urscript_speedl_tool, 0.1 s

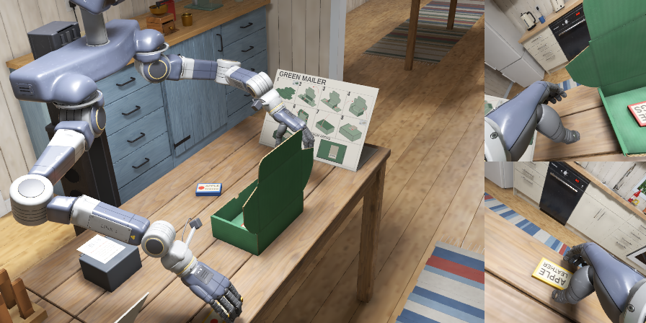R -102 924 892, 13 99 12, 87 -5 -50, 69, tips 15 5 124, 21 88 126, 4 89 125, -13 90 122, -27 91 108. L 118 802 1422, -1 99 -16, -93 5 37, 78, tips 15 0 124, 21 -93 125, 3 -93 126, -12 -93 122, -28 -95 107. Base. Camera 959, -3 50 86, 100 6 0

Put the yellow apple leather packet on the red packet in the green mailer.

speedl(in_tool([-0.008, -0.003, 0.053, 0.00, 0.00, 0.00]), a=5) # right
rq_move(72) # right
set_thumb([0.000, 0.000, 0.000]) # right
set_index([0.000, 0.000, 0.000]) # right
set_middle([0.000, 0.000, 0.000]) # right
set_ring([0.000, 0.000, 0.000]) # right
set_little([0.000, 0.000, 0.000]) # right
speedl(in_tool([0.000, 0.000, 0.000, 0.00, 0.00, 0.00]), a=5) # left
rq_move(48) # left
set_thumb([0.000, 0.000, 0.000]) # left
set_index([0.000, 0.000, 0.000]) # left
set_middle([0.000, 0.000, 0.000]) # left
set_ring([0.000, 0.000, 0.000]) # left
set_little([0.000, 0.000, 0.000]) # left
set_base([0.000, 0.000, 0.00])
